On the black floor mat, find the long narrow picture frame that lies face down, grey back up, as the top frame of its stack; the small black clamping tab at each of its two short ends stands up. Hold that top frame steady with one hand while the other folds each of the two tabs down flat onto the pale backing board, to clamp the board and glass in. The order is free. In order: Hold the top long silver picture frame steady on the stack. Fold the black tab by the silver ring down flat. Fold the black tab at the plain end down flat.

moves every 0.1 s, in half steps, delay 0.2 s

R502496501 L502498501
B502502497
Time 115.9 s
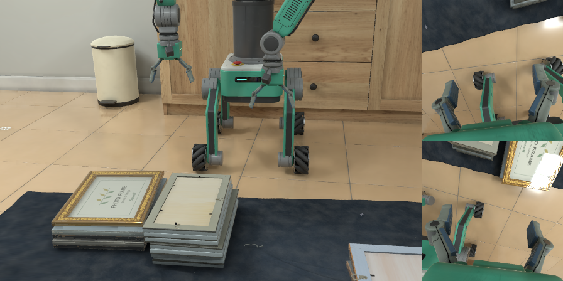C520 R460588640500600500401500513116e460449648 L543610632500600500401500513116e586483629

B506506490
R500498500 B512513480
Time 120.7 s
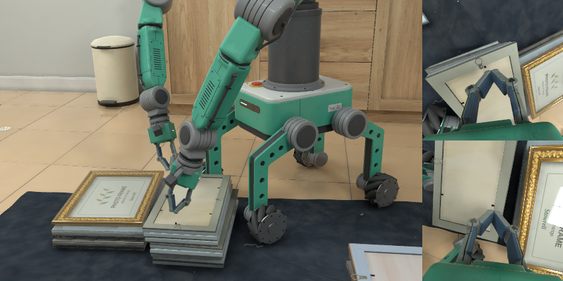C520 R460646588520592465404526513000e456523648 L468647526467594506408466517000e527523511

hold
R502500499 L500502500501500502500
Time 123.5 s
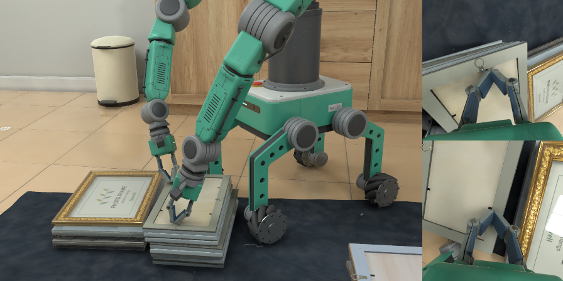C520 R459653588521591464404526509000e464533650 L468655529464593505408464513000e527530521

L502496501
L503484503
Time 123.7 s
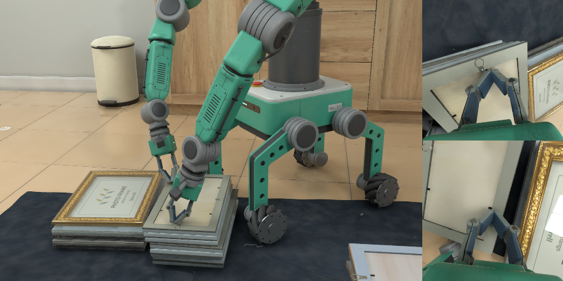C520 R459653588521591464404526509000e464533650 L468655529464593505408464514000e527530521

L507476519
L509472541
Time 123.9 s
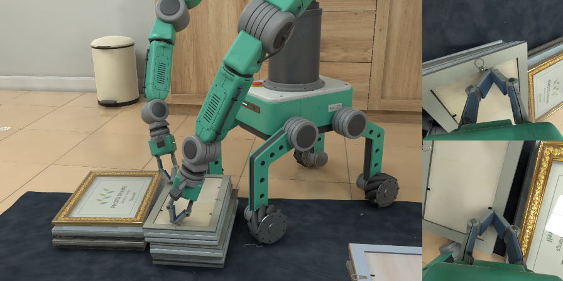C520 R459653588521591464404526509000e464533650 L468654529465593505408464514000e528529518

L512476569
L514480587
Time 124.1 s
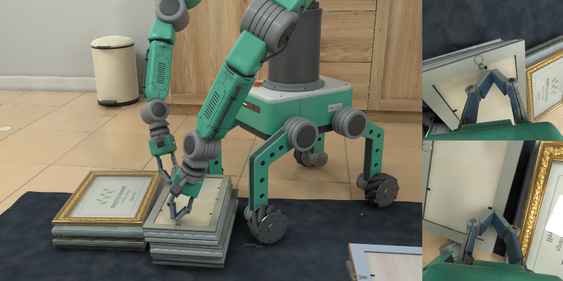C520 R459653588521591464404526509000e464533650 L469651532465593505408464514000e530528514

L517486599
L519492598
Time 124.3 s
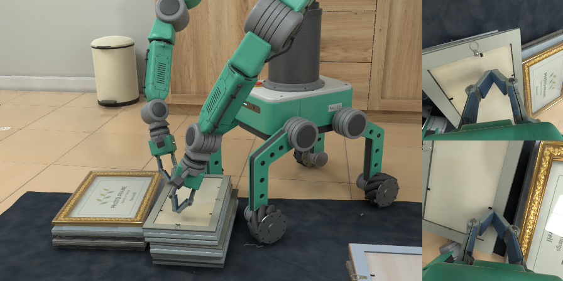C520 R459653588521591464404526509000e464533650 L470648539464593505408464514000e531529513

L520496600
L520498600
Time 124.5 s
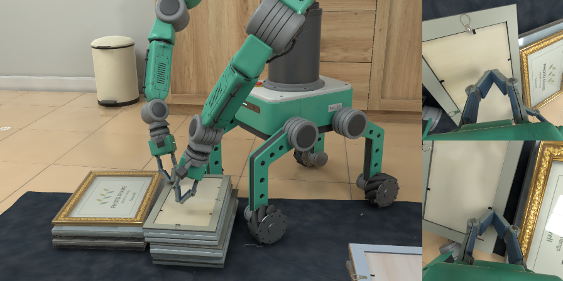C520 R459653588521591464404526509000e464533650 L471647549464593505408464514000e531530514

L519500598
L519502598
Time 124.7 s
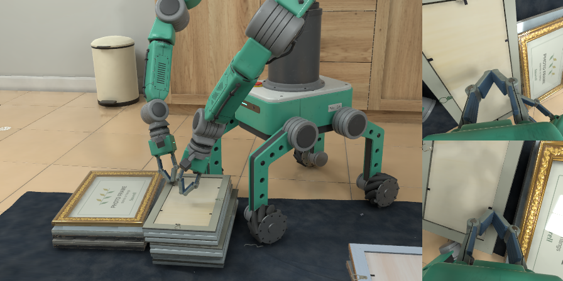C520 R459653588521591464404526509000e464533650 L473646559464593505408464514000e531532518

L522506600
L519506598
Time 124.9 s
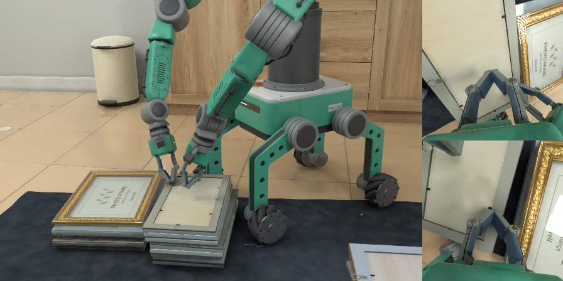C520 R459653588521591464404526509000e464533650 L475646569464593505408464514000e530534523

L520508592
L517508582e504524565
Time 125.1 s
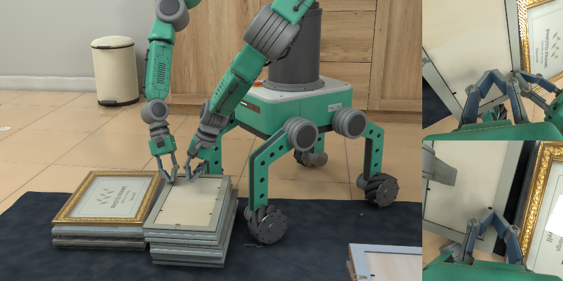C520 R459653588521591464404526509000e464533650 L477647580464593505408464514000e530537529

L515510566
L511510551
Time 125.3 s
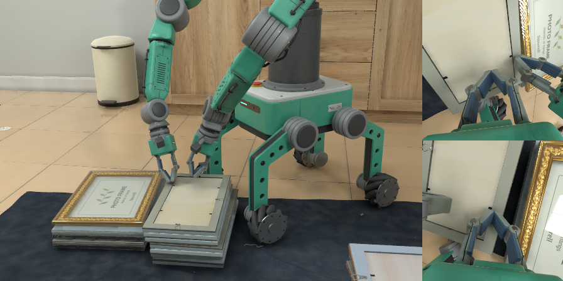C520 R459653588521591464404526509000e464533650 L479647589464593505408464514000e530539535

L505506528
hold
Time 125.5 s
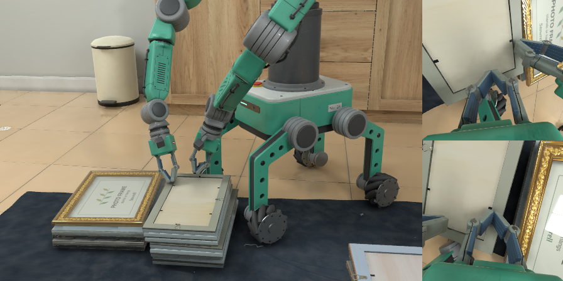C520 R459653588521591464404526509000e464533650 L480648596464593505408464514000e531540539

hold
hold
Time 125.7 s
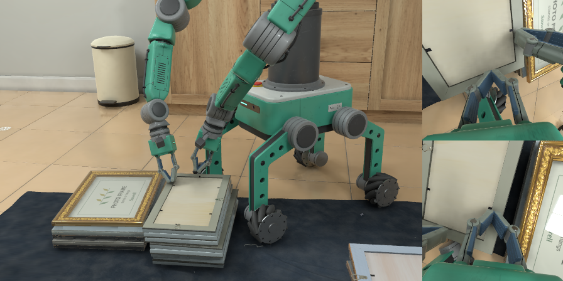C520 R459653588521591464404526509000e464533650 L481648598464593505408464514000e531541541

hold
hold
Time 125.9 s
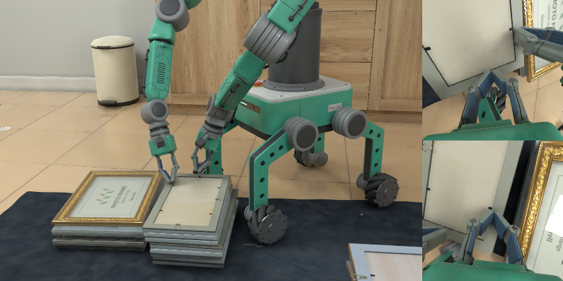C520 R459653588521591464404526509000e464533650 L481648598464593505408464514000e531541540

hold
L501504498
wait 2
